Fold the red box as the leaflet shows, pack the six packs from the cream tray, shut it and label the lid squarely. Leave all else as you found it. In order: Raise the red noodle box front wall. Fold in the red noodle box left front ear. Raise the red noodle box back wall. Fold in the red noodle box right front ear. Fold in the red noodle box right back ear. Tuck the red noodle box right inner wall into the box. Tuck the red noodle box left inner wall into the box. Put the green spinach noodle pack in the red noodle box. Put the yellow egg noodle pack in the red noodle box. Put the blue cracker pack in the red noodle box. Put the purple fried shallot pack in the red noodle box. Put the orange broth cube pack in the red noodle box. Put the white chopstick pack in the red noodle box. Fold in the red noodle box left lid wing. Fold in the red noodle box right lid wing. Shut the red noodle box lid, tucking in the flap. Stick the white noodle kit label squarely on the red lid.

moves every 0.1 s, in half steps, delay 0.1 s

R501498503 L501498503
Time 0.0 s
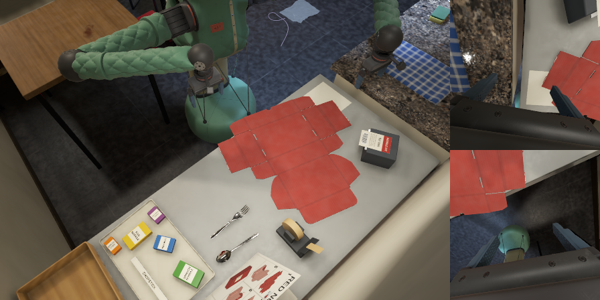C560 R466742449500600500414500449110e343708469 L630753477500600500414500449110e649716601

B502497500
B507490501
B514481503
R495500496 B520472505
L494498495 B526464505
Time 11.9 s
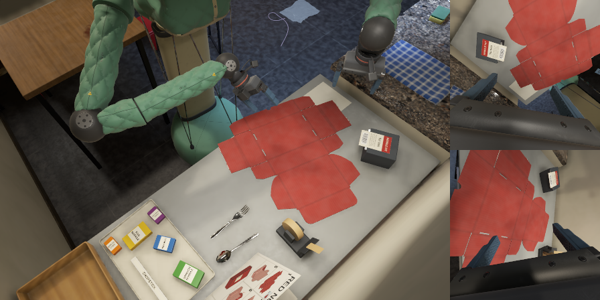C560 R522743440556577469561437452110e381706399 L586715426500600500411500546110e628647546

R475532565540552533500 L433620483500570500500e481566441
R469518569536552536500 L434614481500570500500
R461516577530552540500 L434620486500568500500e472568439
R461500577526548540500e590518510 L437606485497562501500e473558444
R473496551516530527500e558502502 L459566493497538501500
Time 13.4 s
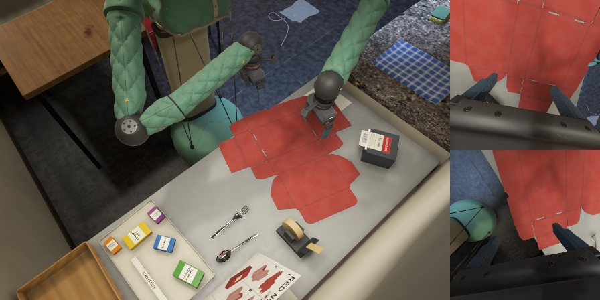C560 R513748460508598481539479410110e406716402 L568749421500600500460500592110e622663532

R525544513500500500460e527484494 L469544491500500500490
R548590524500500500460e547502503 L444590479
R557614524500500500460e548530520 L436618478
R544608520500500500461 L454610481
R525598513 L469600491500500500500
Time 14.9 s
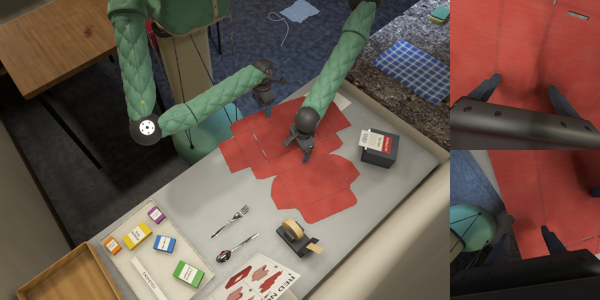C560 R525784464508598481539479410065e414726409 L557787415500600500460500592100e612684519

hold
hold
hold
hold
R499498502
hold
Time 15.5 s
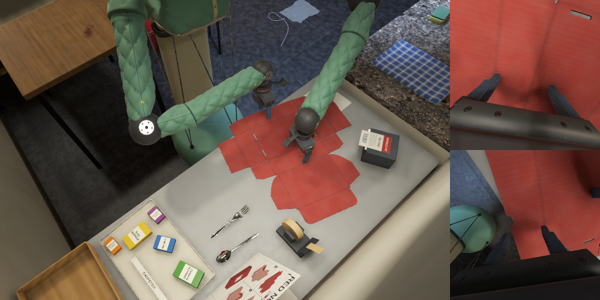C560 R525784464509598481539479410065e414727409 L557787415500600500460500592100e612685519

R500498504
hold
L498506504
hold
R497496501
R498504499 L498508504
R500520496 L498512504
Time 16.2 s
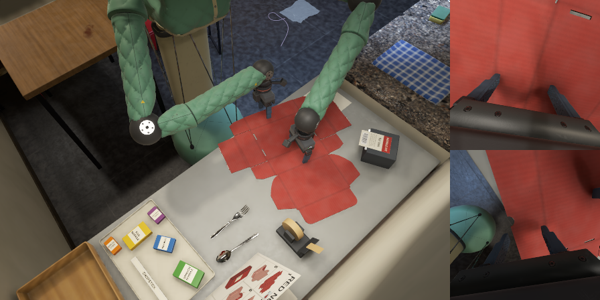C560 R525785464509598481539479410065e414727409 L557787415500600500460500592100e612685519

R504526491 L498516504
R506514487
R506498487498500499500
R501490492496500498500
R500482496495500498500
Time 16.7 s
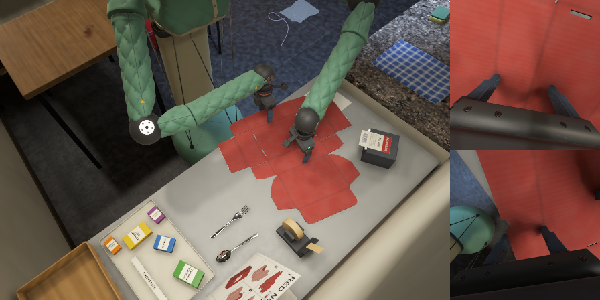C560 R526788462509598480539479410066e414728409 L557787415500600500460500592100e612685519

R501472494493500497500
R501464492493500497500
R503458488e508476486 L498516504501502498500
R507456484500500500500
R509456475504500502500
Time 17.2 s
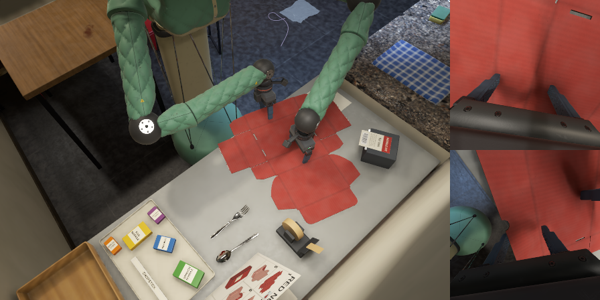C560 R527779460510597478539476411066e415723407 L557787415500600501460499592100e611685519

R510462472509500504500 L498516505
R512470468518500508500
R512478468525500509500
R513482466525500509500
R511492470521500507500
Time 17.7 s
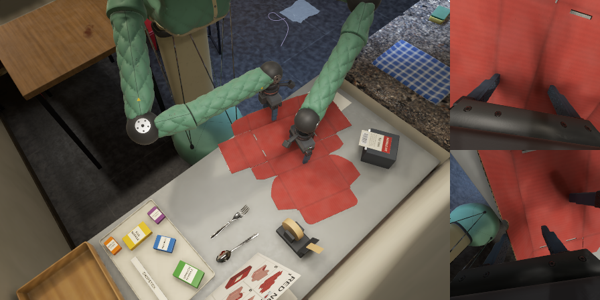C560 R530773453503600495540494409066e414720405 L557787415500600500460500592100e612685519

R510506474511502505500
R506524481504502502500
R502540490500500500500
R500552496
R499560497
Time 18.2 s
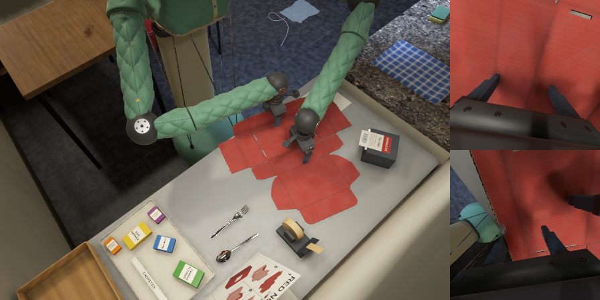C560 R532780449500600501540501408066e414722406 L557787415500600500460500592100e612685519

R499550497
R498524499
hold
R498500499
hold
R497500503500500500460
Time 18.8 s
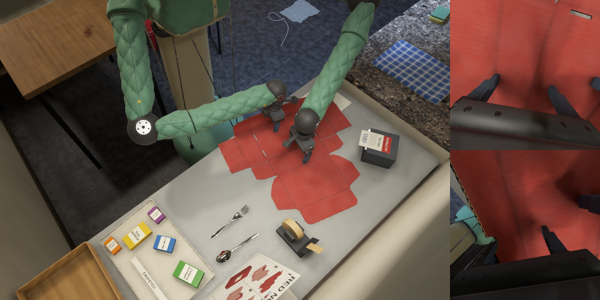C560 R532787449500600500540500408066e413725407 L557787415500600500460500592100e612685519

R496498509500500500460
R494498513500500500460
R494498513500500500460
R493500510502500501460 L498512505
R493500510e504496500 L498508505
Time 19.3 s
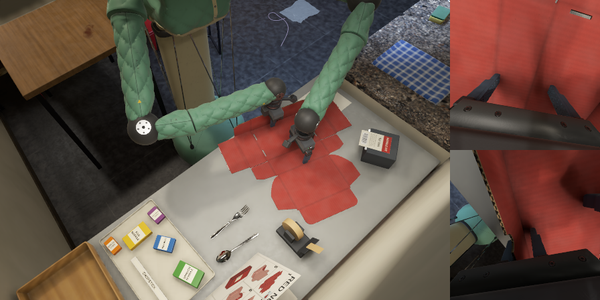C560 R531787452501600500540500408003e413725408 L557787415500600500460500592100e612685519

R495498506e504496500 L497506507
hold
R495498506
hold
L498506505
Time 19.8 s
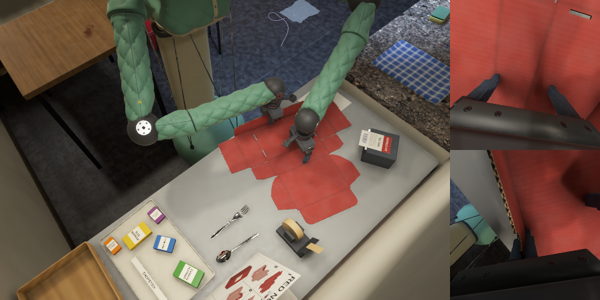C560 R531787452501600500540499408003e413725407 L557787415500600500460500592100e612684519

L499502506500500500460
R498502505 L513468515500500500460
R498506505 L533426528500500500460e528458530
R498510505 L558422557500500500460
R498512505 L576452589500500500460
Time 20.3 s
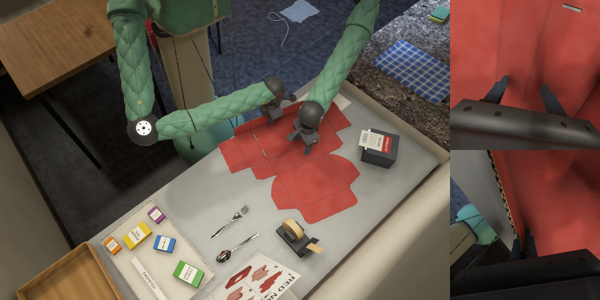C560 R531787452501600500540499408003e413725407 L563777421500600500460500592060e618677527

R498514505 L584484610500500500460
L589488615500500500460e547488611
L584490610502500501465e540484610
L582490609e534484610
L575494615e530484614
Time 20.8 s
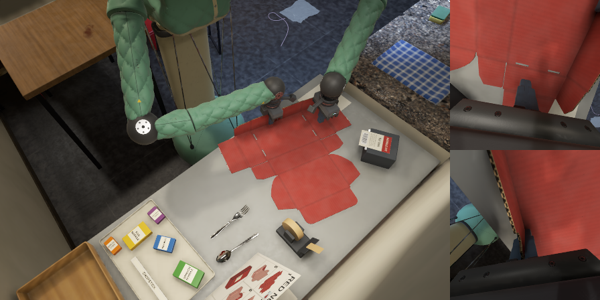C560 R531787452501600500540499408003e412725407 L585774449500600500460500592000e631672559

L563494618
L523502620
L480516623
L443518588e502510545
L426512539e499510493
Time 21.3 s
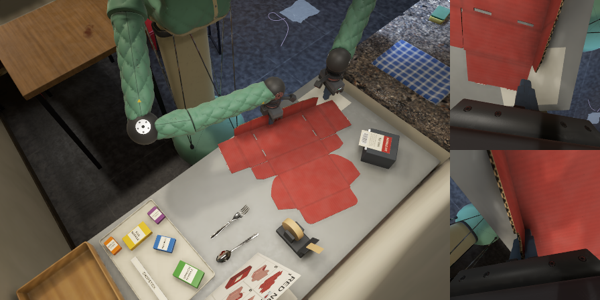C560 R531787452501600499540499408003e412725407 L588776479500600500460500592000e634671585

L429504492e496512454
L444502468e494516440
L476498456498500504500e495508452
L503496455496500509500
L512496448494500513500
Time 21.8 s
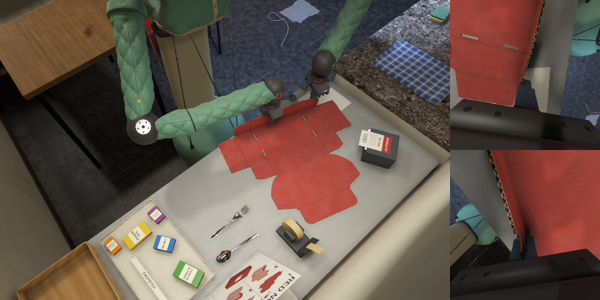C560 R531787452501600500540500408003e413725407 L578777472497600499460500592000e633673576

L505496441493500515500
L486496434493500515500
L470496436494500513500
L454498446492500512500
L446498458492500512500e490516458
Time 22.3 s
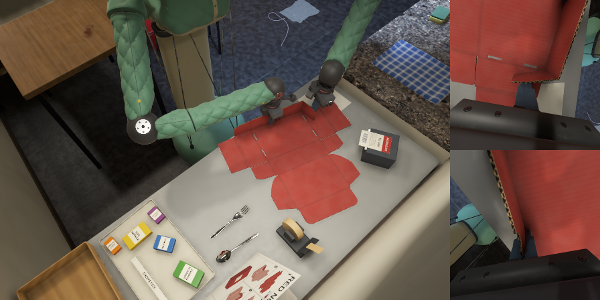C560 R531787452501600500540500408003e413725407 L574777457485599494460500592000e632677567

L442496474494500508500
L441496489
L442498502499500502500
L444498512
L451498522
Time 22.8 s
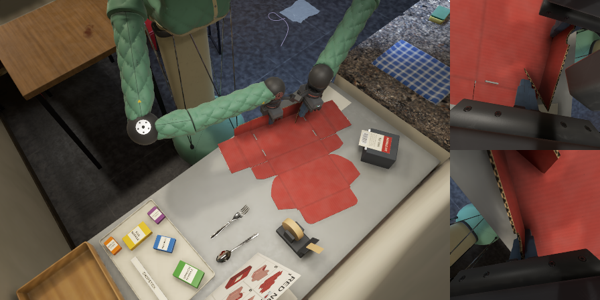C560 R531787452501600500540499408003e413725407 L560777454481598492460500592000e630679561

L460496526
L489472506505500489500
L521440477511500476500e493454442
L559432452513500471500
L586450446511500476500
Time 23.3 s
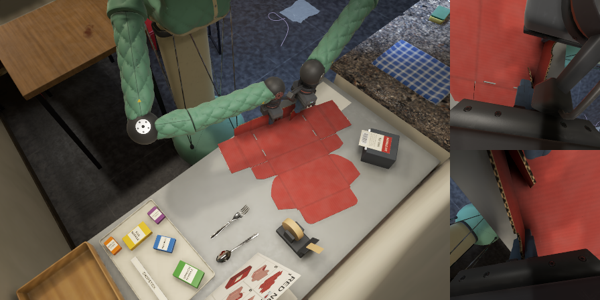C560 R531787452501600500540499408003e413725407 L562768452494600497460500592000e629672554

R497514503 L610480451507500485500
L626502454e499492493
L632522456e497506492
L626532454498504499500e493516481
L606550454498508499500
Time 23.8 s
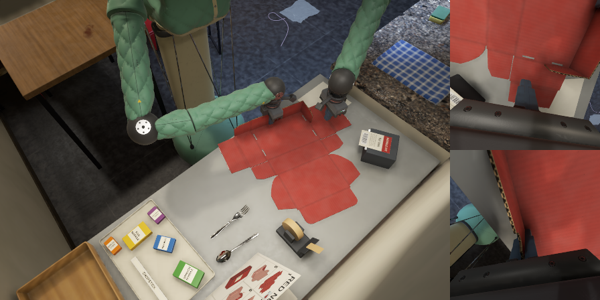C560 R531787452501600500540500408003e412725407 L593770440500600500461500592000e629670553

L589566454499510497500
L556572468501508498500
L526564481498506499500
L503544493
L495524498e488516473
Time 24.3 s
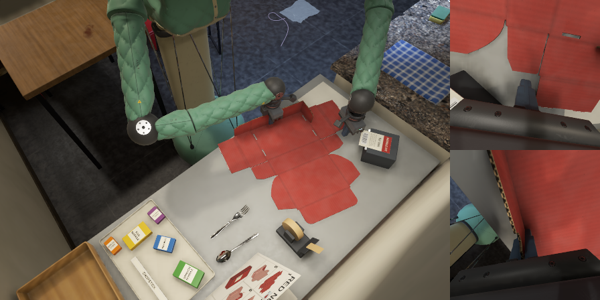C560 R531787452501600500540500408003e413725407 L607786433499600500467500594000e626679547

L485510495e489508475
L479506493501500498500
L481504494
hold
hold
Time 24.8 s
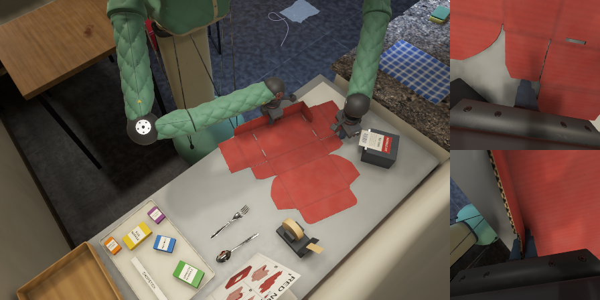C560 R531787452501600500539500408003e413725407 L604788431501600500467500594000e625679545

L494498499486500496500
L494496499474500490500
L493492501461498485500
L491490500455496484500
L488488501460484491500
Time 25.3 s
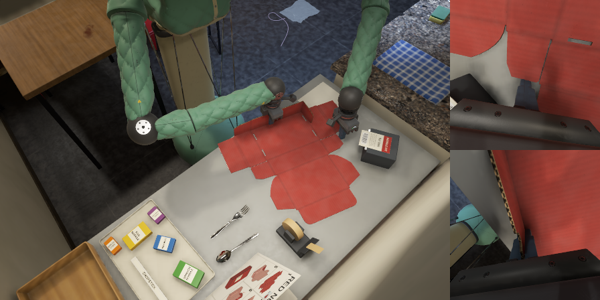C560 R531787452501600500539500408003e412725408 L604787431512596476467527590000e628680555

L488486503470474499500
L487484501480474504500
L486480498492482507500e499502497
L483470494510492511500
L477460492525498513500
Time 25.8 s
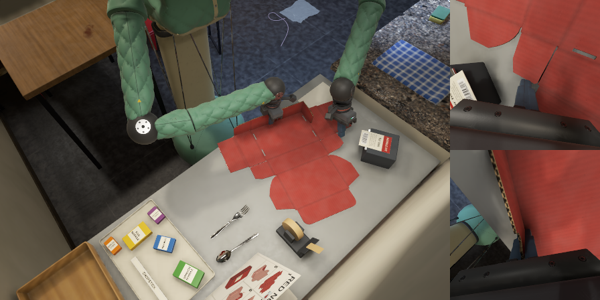C560 R531787452501600500539500408003e412725408 L603782431514594469450533580000e630680560

L466458487531506514500
L456458485535512514500
L447470481537518515500
L441484476537522515500
L440498473522516510500
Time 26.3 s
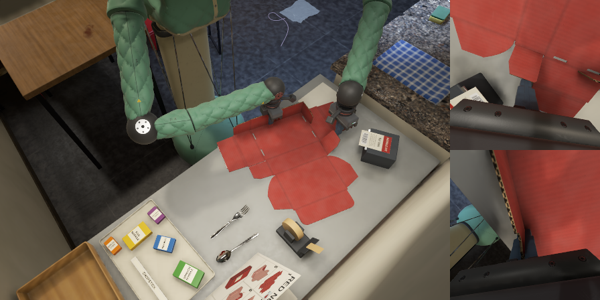C560 R530787452501600500538500407003e412725408 L594773427503600496458505591000e626674543

L441506471508506506500e473510438
L448506479e478512453
L450502480e478510455
L453512483500500500500e477522459
L455524482e475528458
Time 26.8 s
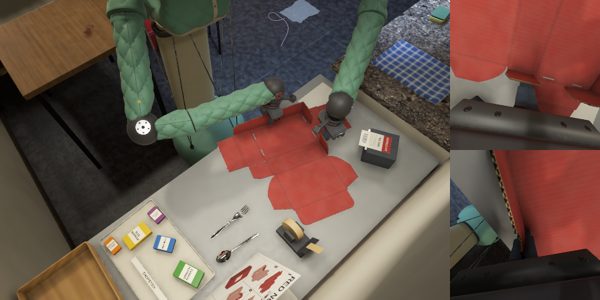C560 R530787452501600500538500407003e412725408 L580777420500600500460500592000e621676533

L463532485
L470536489
L481536494
L490528498
L501488503
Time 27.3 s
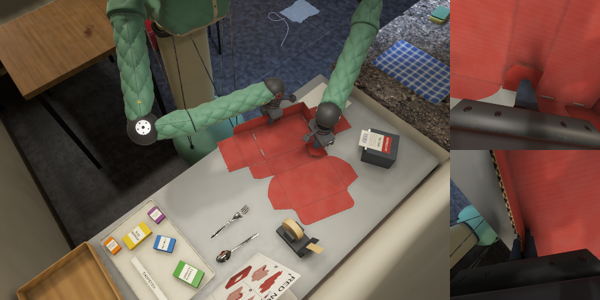C560 R530787452501600500538500407003e413725408 L575785418500600500460500592000e617682527

L510442507e507474503
L524418511e515458511
L531420514
L541426516
L545436516
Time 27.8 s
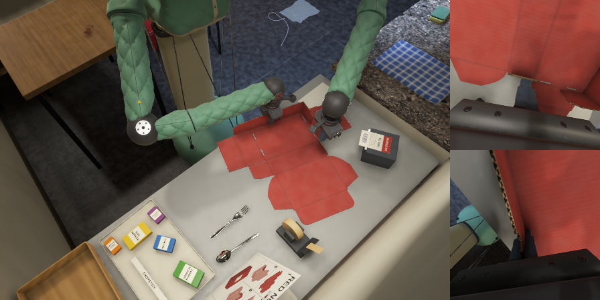C560 R530787452501600500538500407003e412725408 L581768420500600500460500592000e622672534

L533458510
L511484505
hold
hold
hold
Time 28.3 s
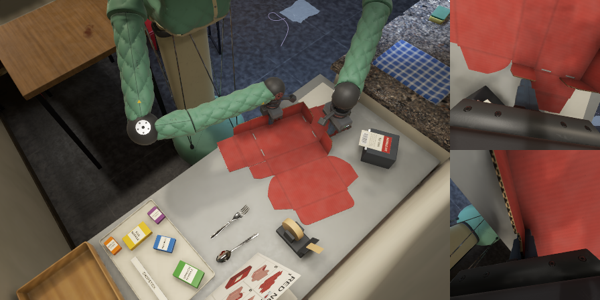C560 R530787452501600500538500407003e412725408 L585763422500600500460500592000e624670537

hold
L498502499500502500540
L498506495500504500540
L497510492500504500540
L496510494500504500540
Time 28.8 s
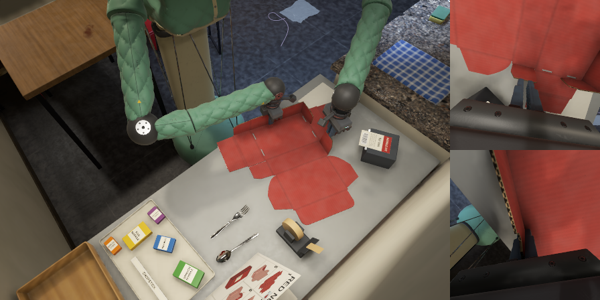C560 R530787452501600500538500408003e412725408 L585765421500600500462500593030e623671536

L496506498500502500540
L498500499500500500540
hold
hold
R498518504 L499522502
